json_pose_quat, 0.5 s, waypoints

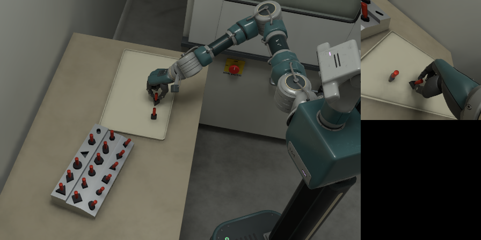R 366 -518 852, 0 -1 -100, 80 -60 1, 6, tips 15 32 124, 16 61 126, 6 44 74, -10 40 66, -21 39 59. Base. Camera 803 566 2213, -28 -55 -79, -94 34 10
{"arm": {"position": [0.366, -0.518, 0.852], "rotation": [0.004, 0.896, 0.445, -0.002], "gripper": 0.006, "thumb": [0.015, 0.032, 0.124], "index": [0.016, 0.061, 0.126], "middle": [0.006, 0.044, 0.074], "ring": [-0.010, 0.040, 0.066], "little": [-0.021, 0.039, 0.059]}, "base": [0.000, 0.000, 0.000]}

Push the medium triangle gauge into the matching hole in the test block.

{"arm": {"gripper": 0.000, "thumb": [0.015, 0.037, 0.123], "index": [0.016, 0.052, 0.124], "middle": [0.006, 0.044, 0.073], "little": [-0.021, 0.039, 0.058]}}
